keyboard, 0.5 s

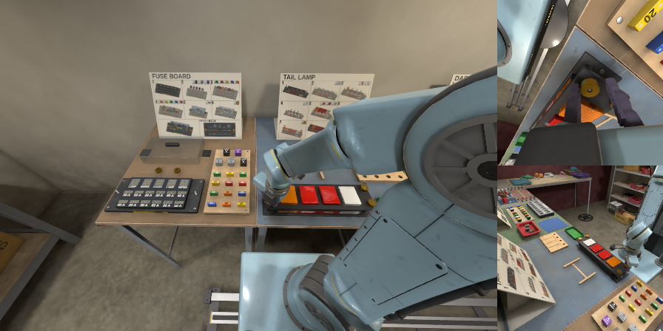R 82 502 275, 0 100 0, -73 0 69, 35. Base. Camera 576, 0 76 66, 100 0 0

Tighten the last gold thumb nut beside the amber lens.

> a8 s3 e37 x21
